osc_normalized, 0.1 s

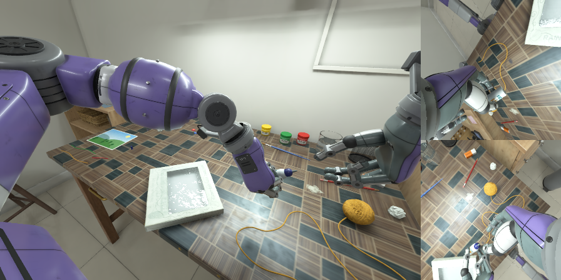R 549 -23 950, 0 79 -62, 16 -61 -78, 30, tips 15 25 124, 24 69 125, 6 70 125, -10 40 66. L 547 72 878, 76 -40 -51, 65 47 60, 17, tips 15 -30 125, 24 -62 125, 6 -62 125, -10 -43 56. Camera 210 46 1154, 75 44 -50, 51 -86 0

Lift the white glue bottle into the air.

[0.001, 0.054, -0.044, 0.003, 0.053, -0.039, 0.38, 0.000, 0.000, 0.000, 0.000, 0.000, 0.000, 0.000, 0.000, 0.000, 0.000, 0.000, 0.000, 0.000, 0.000, 0.000, 0.000, 0.000, 0.000, 0.95, 0.000, 0.000, 0.000, 0.000, 0.000, 0.000, 0.000, 0.000, 0.000, 0.000, 0.000, 0.000]
